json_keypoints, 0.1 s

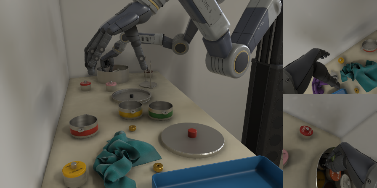R 577 -489 63, 3 -2 -100, 92 -39 4, 1, tips 15 35 124, 16 59 125, 7 44 64, -10 42 58, -22 41 52. L 602 350 286, 3 0 -100, -100 0 -3, 96, tips 15 12 123, 21 -106 124, 4 -106 125, -13 -107 122, -28 -104 102. Base. Camera 658 868 404, -19 -92 -34, -98 21 -3
{"right": {"points": [573.0, -486.9, 182.7, 567.3, -484.7, 62.3, 586.9, -492.9, 63.1], "thumb": [14.8, 35.5, 124.5], "index": [15.9, 59.4, 125.3], "middle": [6.9, 44.2, 64.3], "ring": [-9.7, 42.4, 57.8], "little": [-21.6, 41.5, 52.2]}, "left": {"points": [598.2, 350.4, 405.7, 543.9, 350.1, 284.0, 659.8, 350.0, 287.5], "thumb": [15.0, 12.0, 123.1], "index": [21.1, -105.7, 124.2], "middle": [4.0, -106.2, 125.3], "ring": [-12.6, -106.9, 121.5], "little": [-28.2, -104.4, 102.2]}, "base": [0.0, 0.0, 0.000]}

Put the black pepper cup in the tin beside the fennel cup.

{"right": {"points": [573.0, -487.2, 182.6, 567.3, -485.1, 62.3, 586.8, -493.0, 63.1], "thumb": [14.8, 34.5, 124.5], "index": [15.9, 60.4, 125.3], "middle": [6.9, 44.1, 64.1], "ring": [-9.7, 42.4, 58.9], "little": [-21.3, 41.6, 52.1]}, "left": {"points": [598.3, 350.2, 405.9, 544.0, 349.9, 284.2, 659.9, 349.7, 287.7]}, "base": [-0.2, 0.0, 0.000]}
